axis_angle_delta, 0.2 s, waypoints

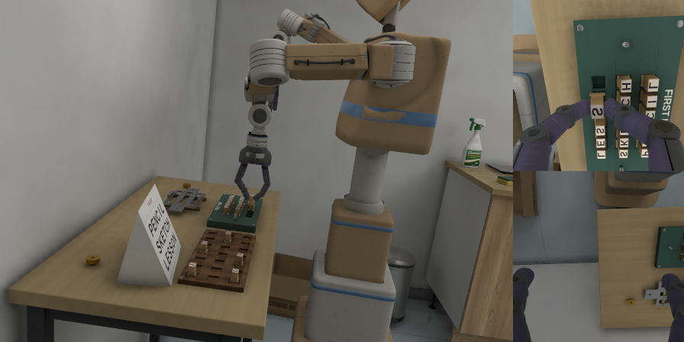R 354 -206 307, 0 0 -100, 0 100 0, 126, tips 0 -74 146, 0 74 147. L 342 167 82, -1 0 -100, 100 8 -1, 9, tips 0 12 146, 0 -14 147. Base. Camera 170 1370 443, 13 -96 -23, -98 -16 11

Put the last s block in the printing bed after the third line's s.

right position: 0.0 -0.1 0.0
left position: 0.4 -3.2 -1.9; rotation: -0.79 -0.61 -0.03 0.4; gripper: 0.0; thumb: 0.0 -0.4 -0.2; index: 0.0 0.6 -0.3
base: 0.0 0.0 0.0
